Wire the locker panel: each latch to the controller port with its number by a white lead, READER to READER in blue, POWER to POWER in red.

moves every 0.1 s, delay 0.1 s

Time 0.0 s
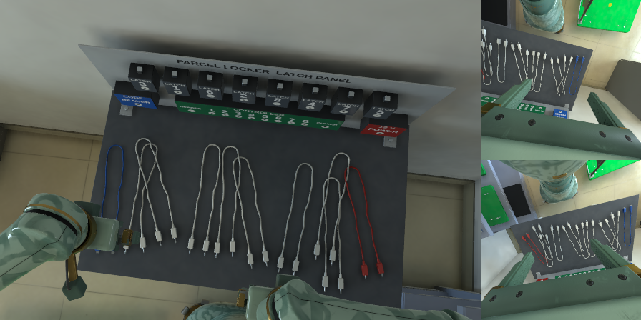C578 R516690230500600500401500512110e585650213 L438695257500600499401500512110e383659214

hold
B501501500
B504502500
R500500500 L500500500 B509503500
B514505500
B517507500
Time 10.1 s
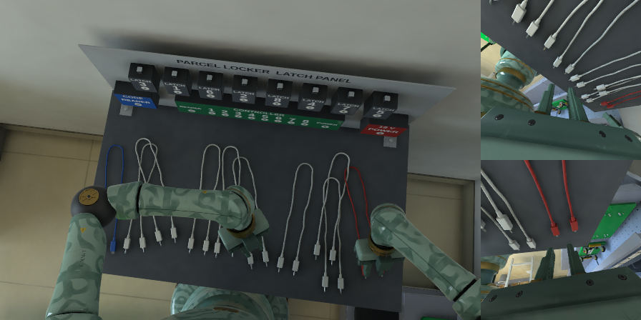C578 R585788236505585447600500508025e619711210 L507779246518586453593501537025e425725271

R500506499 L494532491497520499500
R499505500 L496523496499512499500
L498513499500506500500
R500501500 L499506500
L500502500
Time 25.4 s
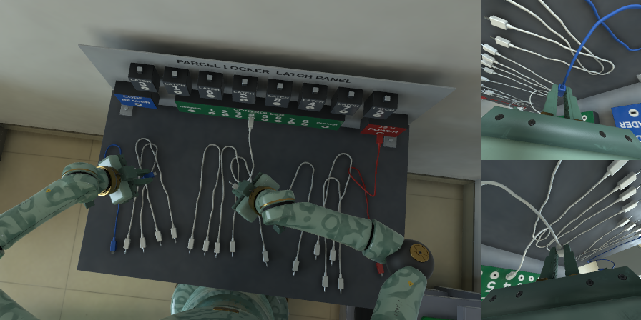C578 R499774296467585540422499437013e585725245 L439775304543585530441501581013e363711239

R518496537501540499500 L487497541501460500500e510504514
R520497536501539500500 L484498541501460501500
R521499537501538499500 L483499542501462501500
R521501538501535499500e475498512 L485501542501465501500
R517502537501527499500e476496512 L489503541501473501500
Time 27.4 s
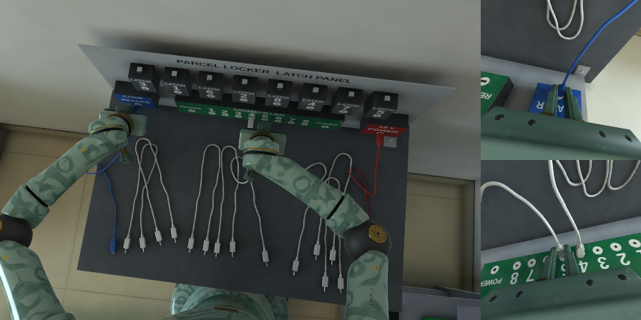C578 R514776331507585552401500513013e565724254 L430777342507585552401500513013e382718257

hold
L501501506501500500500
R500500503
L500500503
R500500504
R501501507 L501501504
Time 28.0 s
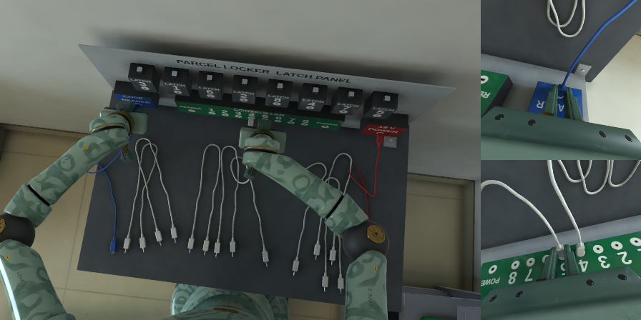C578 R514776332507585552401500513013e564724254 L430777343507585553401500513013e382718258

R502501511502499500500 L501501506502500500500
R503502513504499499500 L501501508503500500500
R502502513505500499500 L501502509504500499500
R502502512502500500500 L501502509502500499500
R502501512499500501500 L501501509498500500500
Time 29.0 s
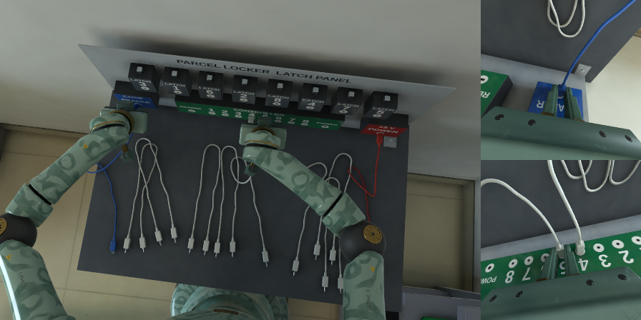C578 R514776333507586551401500512013e562723255 L430777343506585552401500513013e383718259

hold
L500500500
R500499498
R499498497 L499498497
R499494492 L499494492
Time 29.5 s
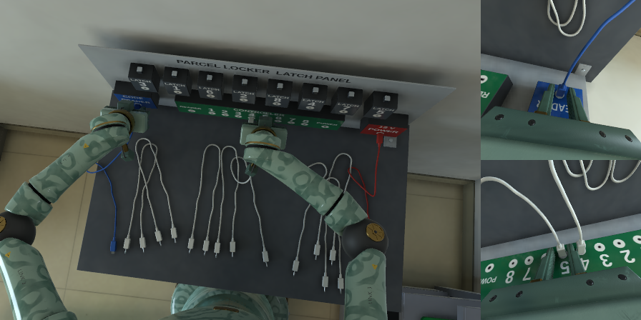C578 R514776333507585553401500512025e564724254 L430777343506585552401499513025e382718258

R497489484500498500500 L499489484500502500500
R490485471500491500500e520497495 L500485470500509500500
R482484461500482500500 L504484458500518500500
R472489460500473500500 L510489455500526500500
R464497465499467500500 L515496457500532500500
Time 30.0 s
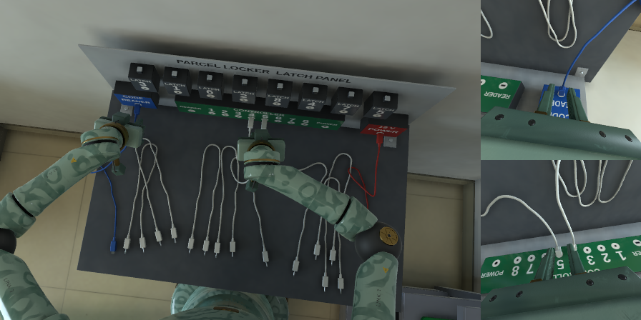C578 R509769320496584553400500493025e573723251 L431771329516585551405499531025e370713248

R459502469499464500500 L519501460499536500500
R456503469499463500500 L520503460499537500500
R456503468499464500500 L519503459499536500500
R457503467499464500500 L517503458499536500500
R461504466499463501500 L515504457499537500500
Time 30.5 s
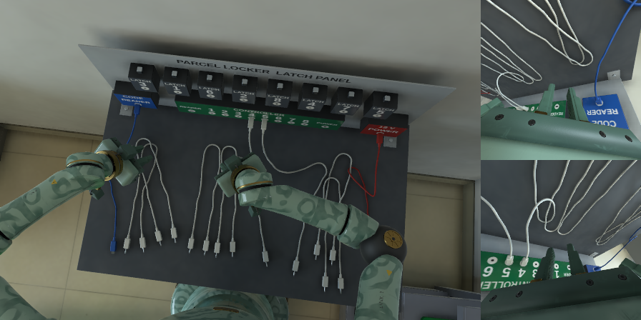C578 R484771300462585537431501428025e571725251 L441771304545585527449499586025e364710241

R465505464500463501500 L511505457500536499500
R469506462500463500500 L507506456500536500500
R473506461499463500500 L503506455499537500500
R479507462499463500500 L498507456499537500500e498498498
R485508462499463500500 L493508458499537500500
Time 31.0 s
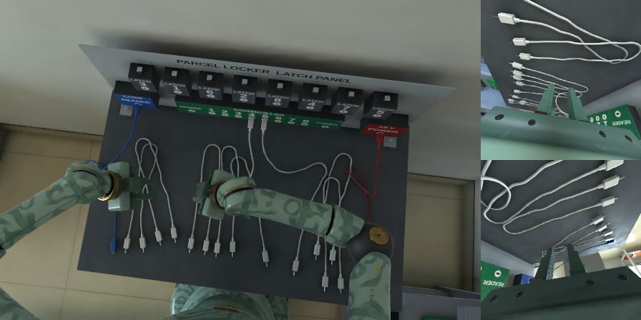C578 R468773283448585507486500401025e565726253 L444774283553585497507499600025e362710238

R492509464500463500500 L488508460499537500500
R496509465500463501500 L484510462499537500500
R502510468500463500500 L480511466499536500500
R508511470500463500500 L476512469499537500500
R514512474499463500500 L472513473500537501500
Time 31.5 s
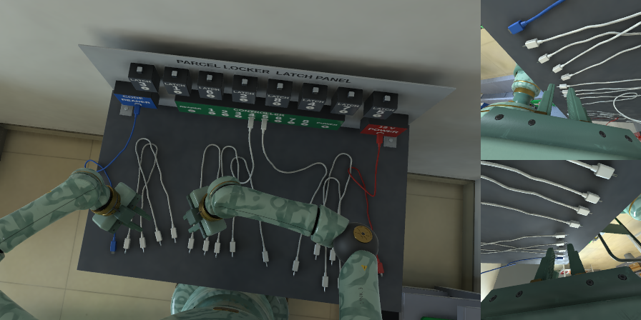C578 R466779264455585472553500415025e558728253 L435779263539585464568500573025e362711237

R519513478499463500500 L469514478500536501500
R522513484500464500500 L468514484499535501500
R524513489500465500500 L468514489499534501500
R523512494500470499500 L472513493500529500500
R519510497500477499500 L477511497500523500500
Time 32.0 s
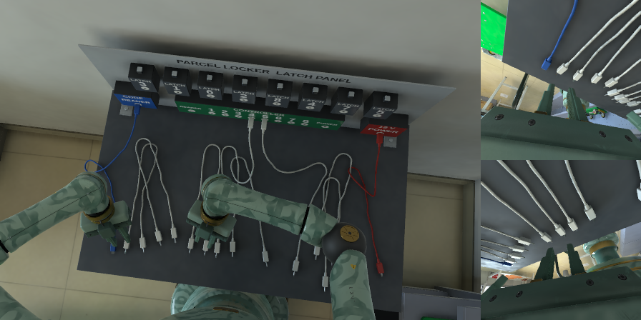C578 R477786254482585450594500467025e552729253 L419787254509585448599500517025e363713238

R514506499500485500500 L484507499500515501500
R509504500500491500500 L491504500500509501500
R504502500500496500500 L496501500
L498500500500502500500
hold
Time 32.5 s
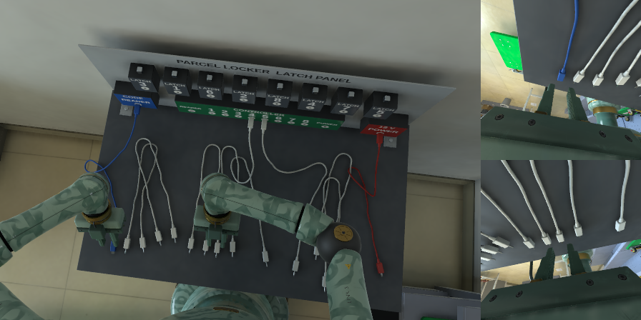C578 R482789254493585447599500487025e551730253 L412790254498585447600500496025e363714238

hold
hold
R500505497 L500505498
R500510495 L499511497500501500500
R501516495500499499500 L499516497
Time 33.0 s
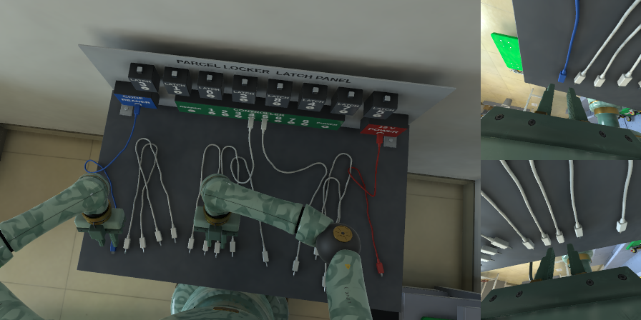C578 R482791253493585447599500487025e551731252 L412792253498585447600500495025e364715238

R501518496 L499518497500501500500
R500517496 L500517498
R500514498 L500514499
R500508499 L500508500
R500503500
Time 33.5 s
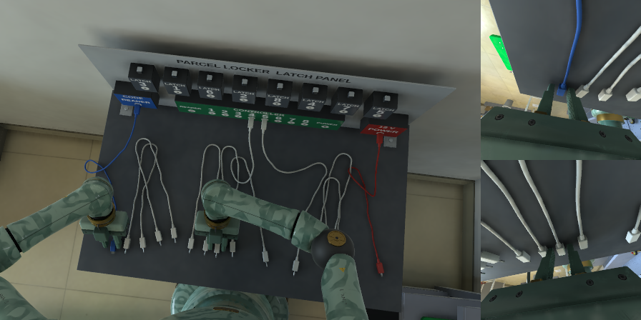C578 R482799252494585447599499488025e549735250 L412800252497585447600500495025e366719238

hold
hold
R500501500501500500475 L500500500500500500475
hold
R500501500500500500500
hold
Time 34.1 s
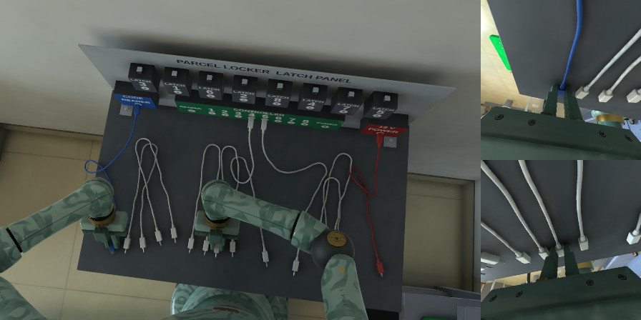C578 R482799252494585448599500488013e549735250 L412800252497585447600500495013e366720238

hold
hold
R499492499500503500500 L503492499500498500500
R496483500500507500500 L507483500500494500500
R488475502500517500500 L517475501500484500500
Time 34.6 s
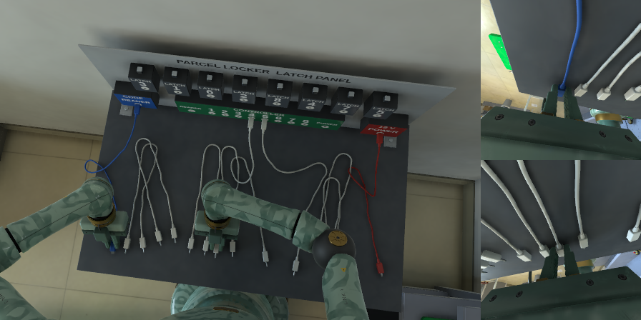C578 R481794252489585448598500479013e551734251 L414795252501585447600500502013e365718238

R481473504500527500500 L527473503500475500500e494485500
R479476508500533500500 L533476506500469500500
R479480513500536501500 L537480511500465499500
R481484518500537501500 L538484516500464499500
R485487522500537500500 L536486521500464499500
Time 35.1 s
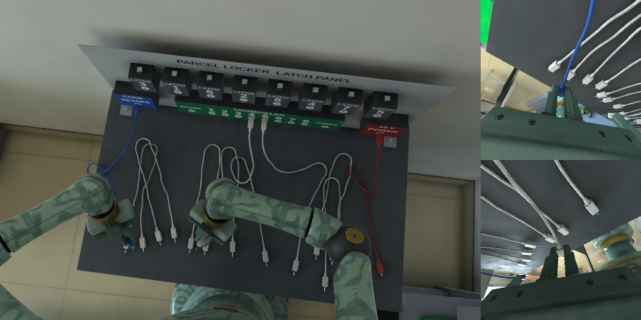C578 R471784258463585462571500430013e558731252 L431785257528585455584500554013e363713238

R489488526501537500500 L534488525501463499500
R493490529501537500500 L532490529501463499500
R499491532500537500500 L530491532501464500500
R504492533500538501500 L527492534501464500500
R509492535501538500500 L524492536501464499500
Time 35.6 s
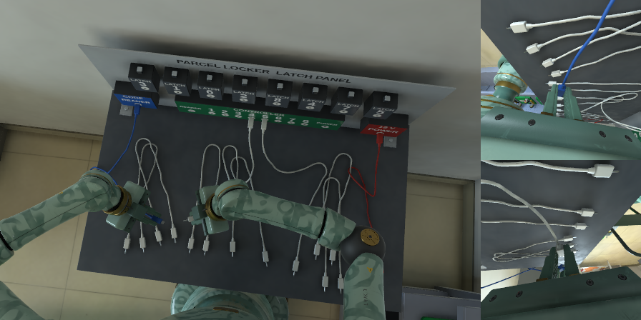C578 R468779274447585495508499400013e565729251 L448779273550585483531501595013e364714240

R514493535501537500500 L521492538501464499500
R520493534501537500500 L518493539501463500500
R526494533500537500500 L516495539501463500500
R530495533500537500500 L514495539501463500500
R534496531500537500500 L512495538501463500500
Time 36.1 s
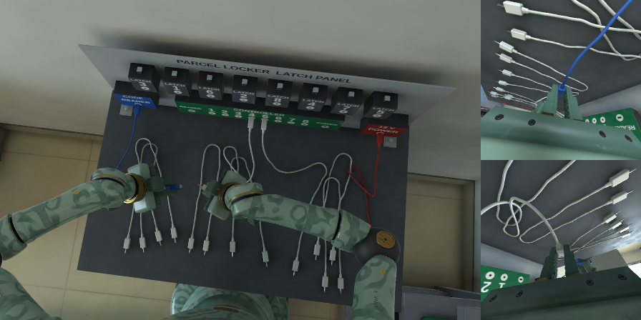C578 R482775295459585533437500422013e572728250 L458776295548585521458501591013e370717246

R539496529501537500500 L510496537501463500500
R543496527501538500500 L509496537502463500500
R546497525500537500500 L508497536502463500500
R548497525500536500500 L507499535501463500500
R547499527500535499500 L508500536501465501500e537510524
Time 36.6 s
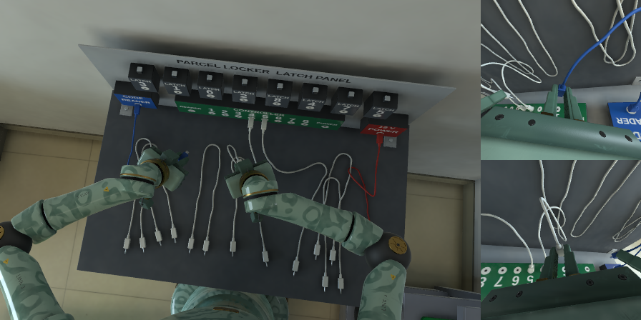C578 R507774309489585552402499480013e577728247 L463775314524585547410501544013e383724256

R545501529500532499500 L508501538501468501500
R535503530500524500500 L508503538501475501500
R523504529500515500500 L507504534500484500500
R512503522500507500500 L505503525501492500500
R504501514501502500500 L502502515
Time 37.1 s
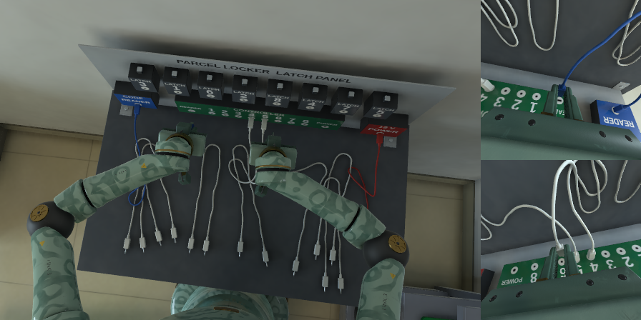C578 R521775323506585552401500512013e574727249 L467777331507585552401501513013e401727265

R500500506 L500501507
hold
R499500500
hold
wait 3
R503499502 L498499503
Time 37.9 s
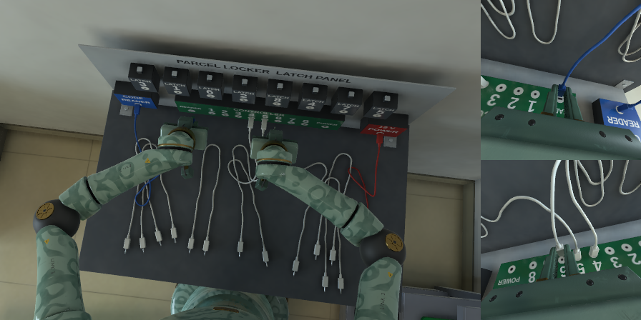C578 R521776325506585553401500513013e573727250 L467777333507585553401500513013e402727265

R506500505 L496499507
R506500506 L497499508
R503500506 L499499506
R501499506 L500499506
R501499506 L500499506
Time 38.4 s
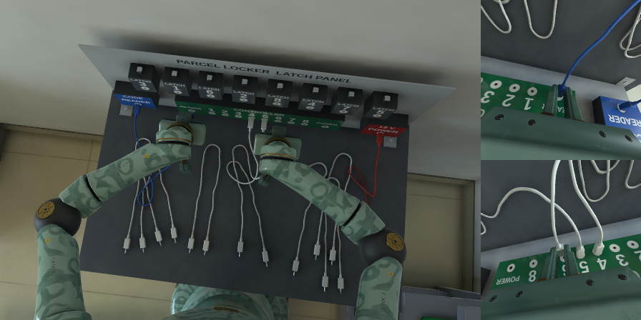C578 R523776328506585553401500513013e573726250 L466777336507585553401500513013e403726266

R501500507501500499500 L501499506
R501500508 L501500507
L500500507
hold
R501500504
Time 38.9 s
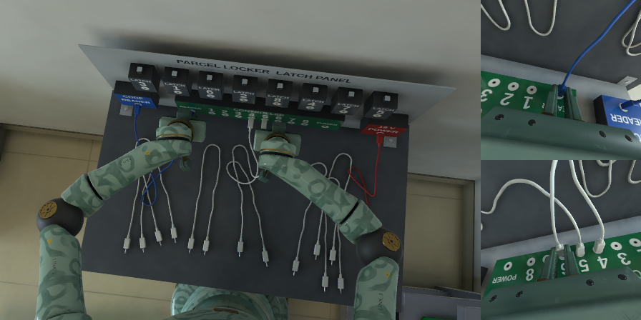C578 R523776330507585553401500513013e571726251 L467777338507585552401500513013e405726267

hold
R501500504
R501500508 L501500506502500500500
R502500511502500500500 L501501508
R501501510503500500500 L501501509504500500500
R502502511504500500500 L501502510505500499500
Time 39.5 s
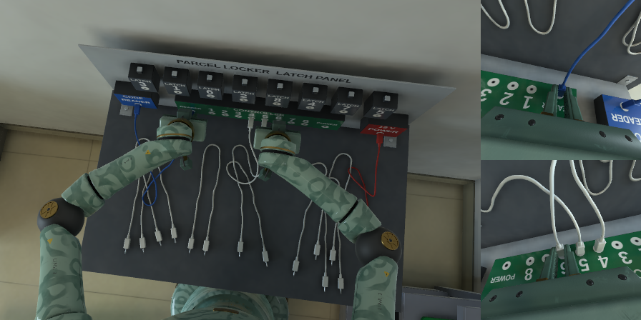C578 R523776331507584553401500512013e571726251 L467777338507585553401500513013e405726267

R502501511502500500500 L501501509502500499500
R502501511498500500500 L501501509498500500500
hold
R501501508
hold
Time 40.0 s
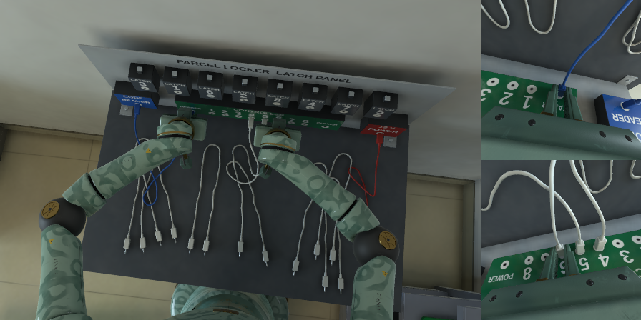C578 R523776332507585552401501513013e569725252 L467777338506585552401500513013e406726267

hold
R501502508505500500500
R501503509508499500500
R502502510504498500500
R503502511499497500500
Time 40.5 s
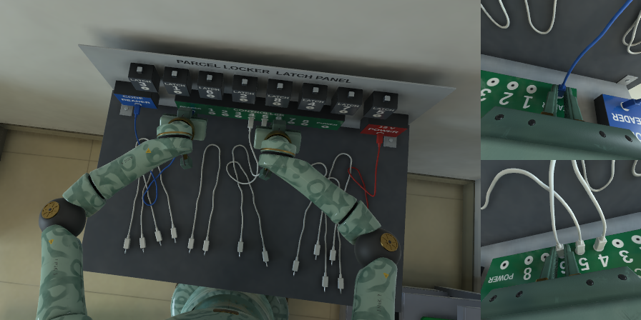C578 R523776332506583556401500512013e571726251 L467777338506585552401500513013e406726267

R502501511496499500500
R502501511496502500500e492492506
R501502511501504500500e494495504
R501502510506504500500
R501502509505501500500
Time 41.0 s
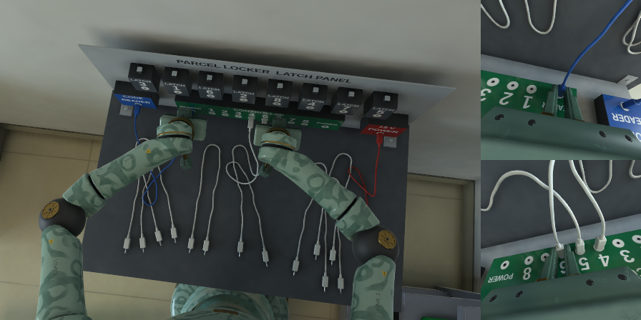C578 R523776333508585552401500514013e569725252 L467777338506585552401500513013e406726267

R502502508503498500500
hold
hold
R501500504500500500500 L500500505
R500499500499500500512 L500500501501500500512
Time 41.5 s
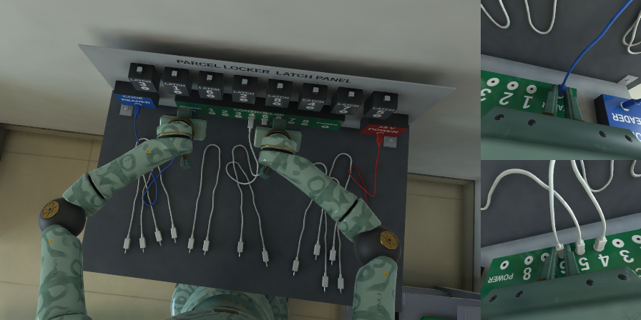C578 R523776333507585553401500513013e570725252 L467777338506585552401500513013e405726267

L500499500
hold
R500499498
R500498497 L499499497
R499495492500499500500 L499495492
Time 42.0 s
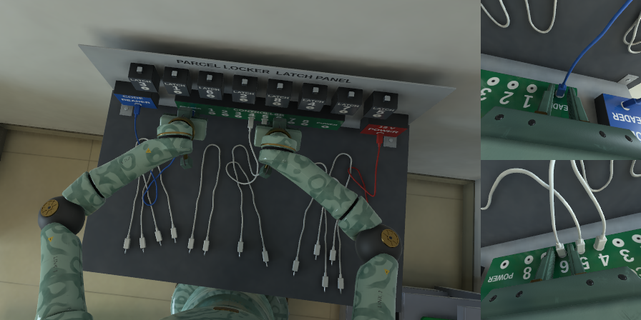C578 R523775332507585553401500513025e571725252 L467777338506585552401500513025e405726267

R498490484500497500500 L499489483501502500500
R495485470500491500500 L502485469500510499500e477494493
R492484460500482500500 L507484458500519500500e471493490
R490489459500473500500 L516489456500527500500e476495490
R490497463499467500500 L524497458499533500500
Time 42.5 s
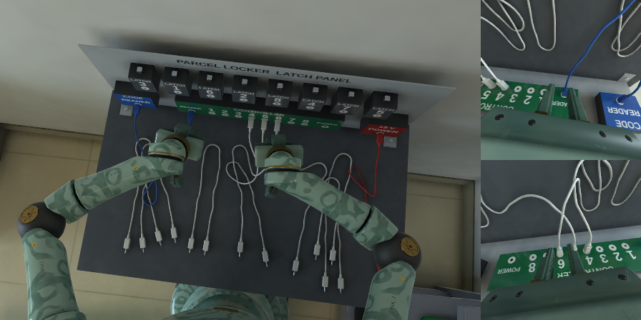C578 R520769316493584553401500487025e584724246 L470770321520585550407500538025e393724263

R491501467499464500500 L529501460499537500500
R491503467499463500500 L531502461500538500500
R493504465499462500500 L530503459500538500500
R496504464499462500500 L528503457499537501500
R500505462499462501500 L525504456499537500500
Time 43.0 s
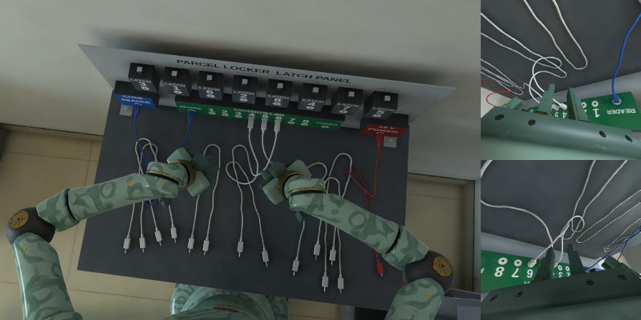C578 R516771296459585534437501422025e597723237 L486771297548585522458499591025e391724261

R502505461499463501500 L521505456500538500500
R506506460499463500500 L516505456500538500500
R510507459499462500500 L512506457499538500500
R514507459499462500500 L506507458499538500500
R518508460499463501500 L500508460499538500500
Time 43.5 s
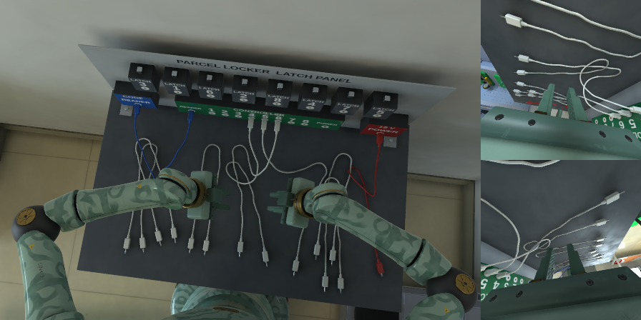C578 R521774274447585500501500400025e605720229 L492775273551585486528500596025e393724262

R523509461499463501500 L494509462499538501500
R527509464499463500500 L490509465500537501500
R531510467499462500500 L485510470500537500500
R534512469499463500500 L480511474499538500500
R537513473499463500500 L475513479499538501500
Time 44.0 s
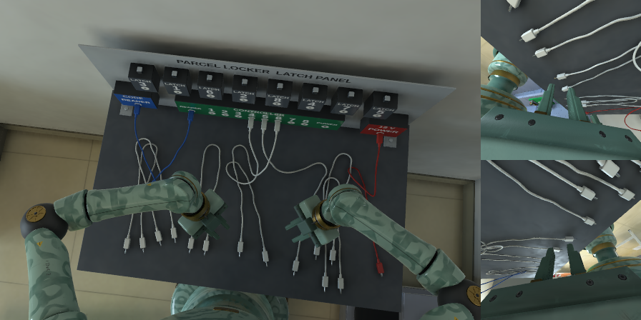C578 R537780256459585466564500423025e609719224 L484781257529585456584500555025e397726263

R540513477500463500500 L473514485500537501500
R541513483500464500500 L471514491500536500500
R541514488499466499500 L471513496500534500500
R535512493499471499500 L474512500500529501500
R529509496499477500500 L479510503500523501500
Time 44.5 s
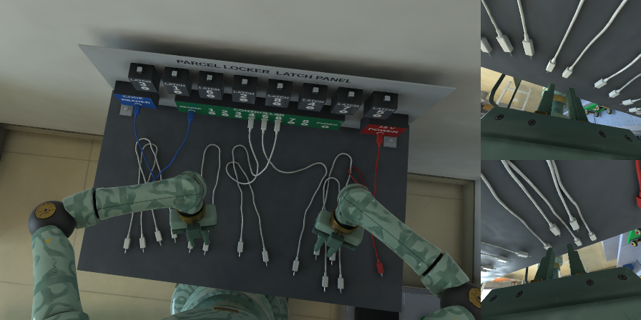C578 R556787249483585450595500469025e610720223 L470787254501585447600499501025e401726265

R520506499500485500500 L486506503500515501500
R512504500500491499500 L491504502500509500500
R505502500500495499500 L496502501500505500500
hold
L500500500
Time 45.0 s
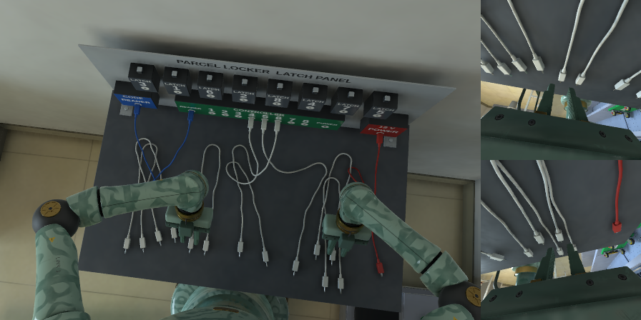C578 R562789249492585448599500485025e609720223 L466789255492585447599500484025e402726265

hold
hold
R500505498501500500500 L499505498501499500500
R500510496502500500500 L499511497
R500514495502500500500 L499516496500499500500
R499516496502500500500 L499518497500499500500
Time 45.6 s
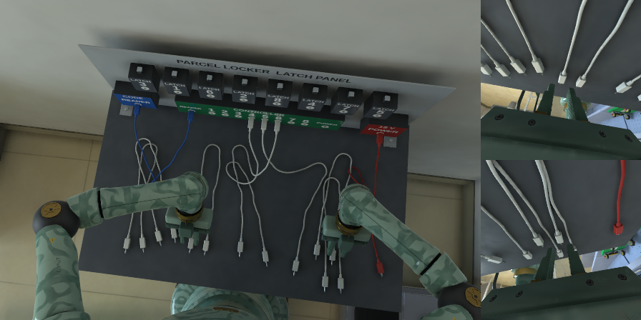C578 R562792248492586449599500485025e609722222 L465793254492585448599500485025e402729264

R499515498 L500517498500499500500
R500512499 L500514499
R500507500 L500508499
R500503500 L500503500
hold
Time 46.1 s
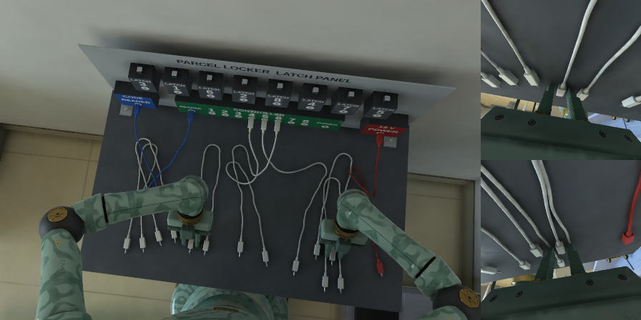C578 R562798247492586450599500485025e608725221 L465800254493585448599500486025e403732262

hold
R500499500500500500475 L500500500500500500475
hold
hold
hold
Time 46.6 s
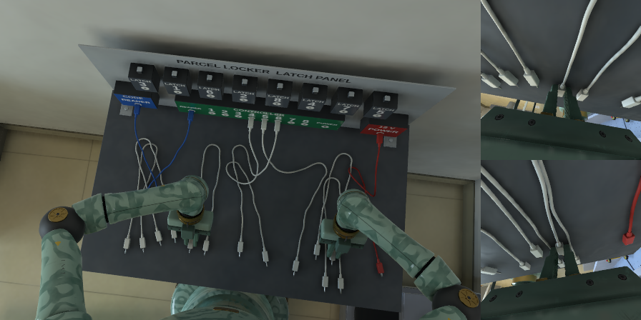C578 R562798247492586450599500485013e608725221 L465800254493585448599500486013e403732262

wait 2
R497491500500502500500 L502492499500497500500
R493482500500506500500 L507482499500493500500
R482477501500516500500 L517476498500484500500
R472475504500526500500 L528474497500475500500
R466477509500532500500 L534475501500468499500
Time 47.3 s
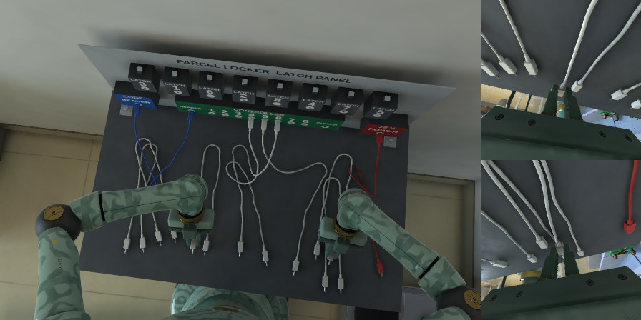C578 R554789248481586453593500463013e610721221 L473791253504585448600500509013e401729264

R464481513500535500500 L536480505500464499500
R465485518500536501500 L536484511500463499500
R467488522500536501500 L535487515500463499500
R470489525500537501500 L533489520500463499500
R473490528501537500500 L529490524501463500500
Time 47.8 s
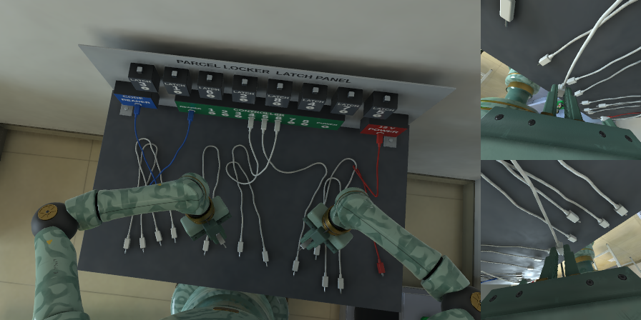C578 R538782257458586471555499417013e610720221 L490783258534585460576500565013e401728264

R477491531501537500500 L525490528501462500500
R481493533501536501500 L521492531501463499500
R486494535501537501500 L516493533501463499500
R490494536501537500500 L512493535501462499500e504505499
R493494536501537500500 L507493537501462500500
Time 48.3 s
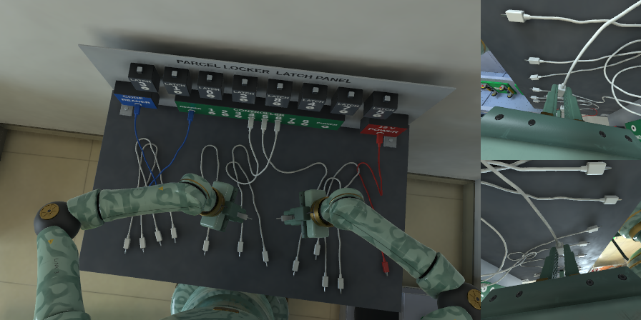C578 R527777277450586508482499402013e609721224 L503778276553585495509500600013e403728264

R497494535501537500500 L503495537501463500500
R501495534502537500500 L498495537501463500500
R504495533502537500500 L493496536501463500500
R508496531501537500500 L489496536501463500500
R511497530501537499500 L486496535501462500500
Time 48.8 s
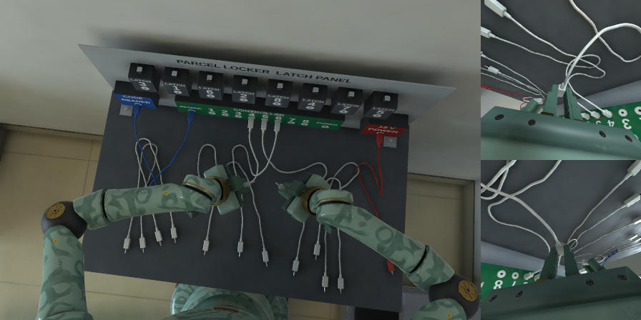C578 R528774295466585539424499435013e604724228 L501775296543585530443500582013e406730265

R513498529501537499500 L483498534500462500500
R514498528502537499500 L480499533500463500500
R515499530502536499500e480504518 L479500534501464500500
R515501531501534499500 L480502536501466501500
R513503532501525500500 L486503536500475501500
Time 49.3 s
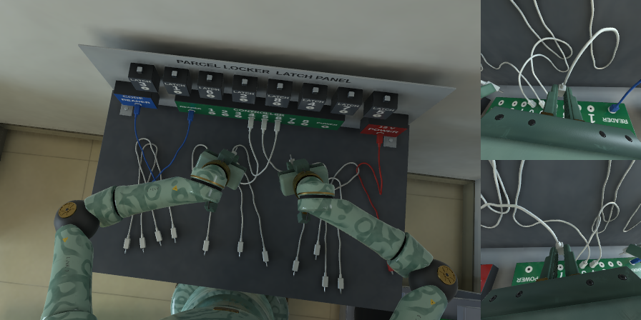C578 R536774311498585552400500497013e594726237 L492775316515585550404500528013e414732266

R510503532501516500500 L492504534500484500500
R507503524500509499500 L497503525501492500500
R503502515 L499502515
R501500507 L500501507
R500500502 L500500502500500500500
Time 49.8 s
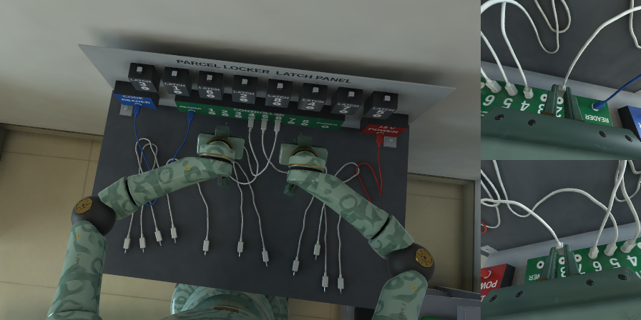C578 R539776322507585552401500513013e587727243 L490777328507585552401500513013e421730268

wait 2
L500500499
hold
R501499500
R504498503 L498500503
R506497506 L496500506
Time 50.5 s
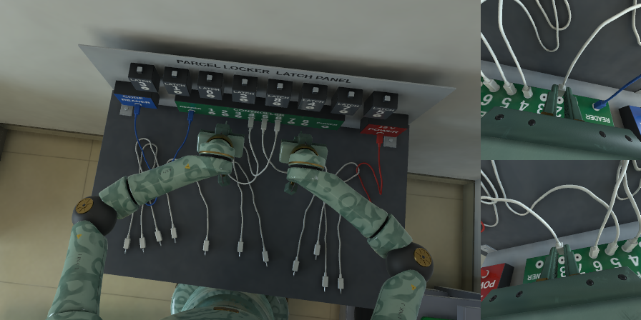C578 R539776323507585552401500513013e587727243 L490777328507585552401500513013e421730268

R505498507 L497499507
R503499507501500500500 L499499506
R501499506 L500499506
R501499506 L501499506
R501500507 L501499507
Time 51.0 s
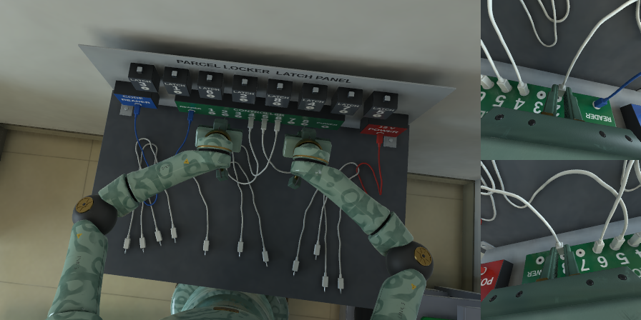C578 R541775327507585553401500513013e586726244 L489777332507585552401500513013e422729268

R501500507 L501500508501500500500
R501500505 L500500506
R501500503501500500500 L500500503
hold
hold
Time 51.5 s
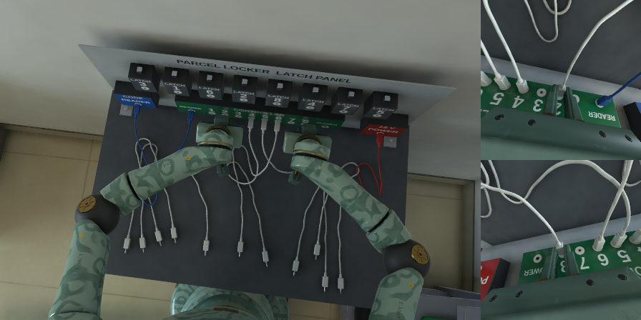C578 R541775329506584553401500512013e585726244 L489777334507585553401500513013e423729269

R501500506 L501500506
R502501510501500500500 L501501510501500500500
R502502511503500500500 L501502511503500499500
R502502511505500499500 L501502511505500499500
R502502510502500499500 L501502509502500500500
